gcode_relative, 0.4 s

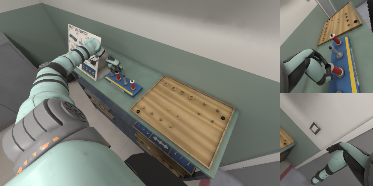R 406 -351 507, 0 0 -100, 100 0 0, 81, tips 13 -10 103, 18 89 104, 3 90 105. L 431 567 91, 0 0 -100, -61 79 0, 6, tips 15 -26 90, 15 -51 92, 6 -37 53. Base. Head 40 47. Camera 100 52 580, 45 44 -78, 64 -76 -6

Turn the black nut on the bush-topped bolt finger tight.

T1 G91 G1 X-0.7 Y-0.3 Z0.1
T2 G91 G1 X-0.4 Y0.1 Z0.1 A0.0 B0.0 C0.0 S4.7
T2 M100 (thumb) 0.5 6.3 2.1
T2 M100 (index) -1.0 -5.2 2.9
